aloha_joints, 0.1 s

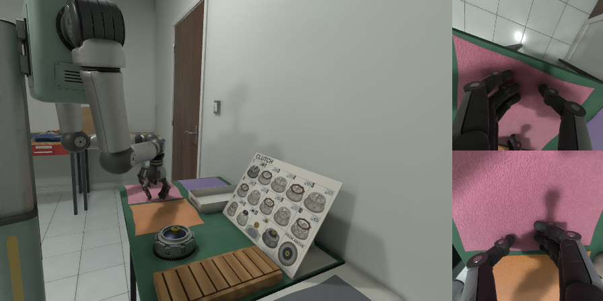R joints 7 -6 -47 81 4 -90 58, 384 80 19, 1 0 -100, 97 -26 1, 32, tips 0 -31 145, 23 19 147, 0 18 147, -23 28 147. L joints -1 -2 13 93 -41 -93 -152, 435 254 19, -2 0 -100, 100 0 -2, 30, tips 0 28 145, 23 -32 147, 0 -20 146, -23 -18 147. Torso joints 905. Base. Camera -93 -880 458, 68 71 -19, 73 -68 7
[-0.020, -0.041, 0.228, 1.626, -0.711, -1.625, -2.655, 0.24, 0.000, 0.028, 0.145, 0.023, -0.032, 0.147, 0.000, -0.020, 0.146, -0.023, -0.018, 0.147, 0.114, -0.104, -0.813, 1.422, 0.065, -1.569, 1.017, 0.25, 0.000, -0.031, 0.145, 0.023, 0.019, 0.147, 0.000, 0.018, 0.147, -0.023, 0.028, 0.147, 0.905, 0.000, 0.000, 0.000]

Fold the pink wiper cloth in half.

[-0.020, -0.040, 0.230, 1.617, -0.712, -1.623, -2.658, 0.09, 0.000, 0.022, 0.144, 0.023, -0.031, 0.146, 0.000, -0.016, 0.146, -0.023, -0.013, 0.147, 0.115, -0.103, -0.815, 1.412, 0.066, -1.561, 1.019, 0.21, 0.000, -0.030, 0.145, 0.023, 0.017, 0.146, 0.000, 0.013, 0.147, -0.023, 0.029, 0.147, 0.905, 0.000, 0.000, 0.000]
